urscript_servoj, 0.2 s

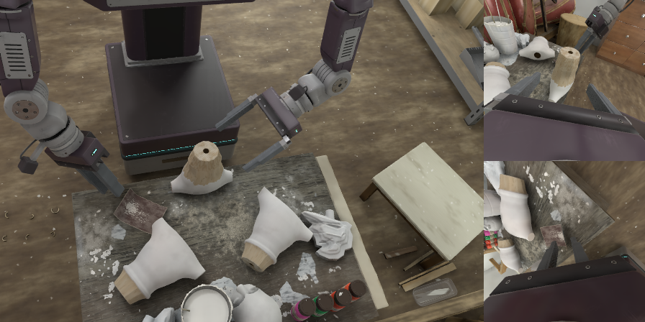R joints 20 64 97 72 29 -49, 501 -223 517, 30 38 -88, -54 -69 -48, 32. L joints 14 70 98 85 61 -166, 478 58 574, 24 -84 -48, -96 -28 0, 110. Torso joints 409. Camera 924 -168 1341, -45 26 -85, 26 95 15
servoj([0.3551, 1.1111, 1.6911, 1.2500, 0.5053, -0.8636]) # right
rq_move(181) # right
servoj([0.2489, 1.2285, 1.7053, 1.4866, 1.0716, -2.9044]) # left
rq_move(0) # left
set_torso([0.409])

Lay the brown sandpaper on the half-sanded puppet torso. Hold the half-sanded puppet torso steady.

servoj([0.3537, 1.1096, 1.6940, 1.2520, 0.5046, -0.8644]) # right
rq_move(188) # right
servoj([0.2499, 1.2303, 1.7038, 1.4869, 1.0726, -2.9059]) # left
